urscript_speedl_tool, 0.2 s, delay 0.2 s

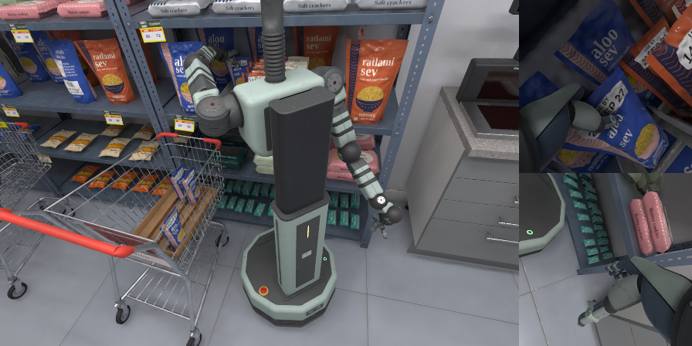R 455 1067 769, 20 97 -12, -15 15 98, 81, tips 13 -10 103, 18 89 104, 3 90 105, -11 90 102. L -154 549 1470, 28 91 31, -41 41 -82, 4, tips 13 -30 105, 18 -48 105, 3 -45 105, -10 -43 102. Base. Camera 1631, -5 67 74, 100 8 0

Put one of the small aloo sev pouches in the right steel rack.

speedl(in_tool([0.000, 0.000, 0.000, 0.00, 0.00, 0.00]), a=5) # right
rq_move(0) # right
set_thumb([0.000, 0.000, 0.000]) # right
set_index([0.000, 0.000, 0.000]) # right
set_middle([0.000, 0.000, 0.000]) # right
set_ring([0.000, 0.000, 0.000]) # right
speedl(in_tool([0.001, -0.008, 0.029, -0.01, 0.00, 0.00]), a=5) # left
rq_move(255) # left
set_thumb([0.000, 0.000, 0.000]) # left
set_index([0.000, 0.000, 0.000]) # left
set_middle([0.000, 0.000, 0.000]) # left
set_ring([0.000, 0.000, 0.000]) # left
set_base([0.000, 0.000, 0.00])
